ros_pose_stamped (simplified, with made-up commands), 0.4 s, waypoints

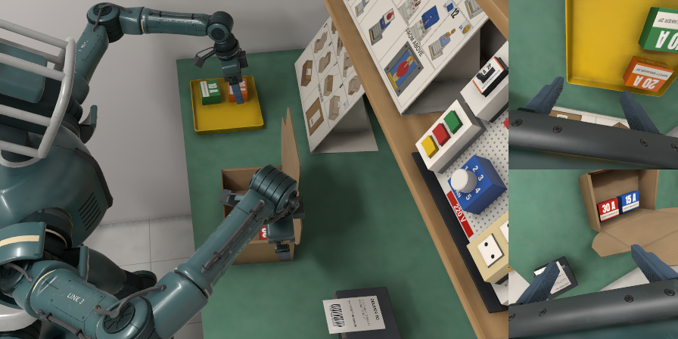R 503 -171 1081, 17 36 -91, 6 92 38, 110. L 499 441 933, 21 -3 -98, 9 100 -1, 86. Base. Camera 344 -842 1946, 11 69 -72, 99 -15 0
right_pose: {position: {x: 0.5030, y: -0.1711, z: 1.0807}, orientation: {x: 0.048, y: 0.977, z: 0.191, w: 0.079}}
right_gripper: {position: 0.1100}
left_pose: {position: {x: 0.4988, y: 0.4407, z: 0.9326}, orientation: {x: 0.045, y: 0.993, z: -0.008, w: 0.108}}
left_gripper: {position: 0.0865}
base: {forward: 0.0000, left: 0.0000, turn_left: 0.000}

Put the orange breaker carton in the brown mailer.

right_pose: {position: {x: 0.5030, y: -0.1711, z: 1.0803}, orientation: {x: 0.048, y: 0.977, z: 0.190, w: 0.079}}
left_pose: {position: {x: 0.5076, y: 0.5459, z: 0.8940}, orientation: {x: 0.047, y: 0.993, z: -0.005, w: 0.108}}
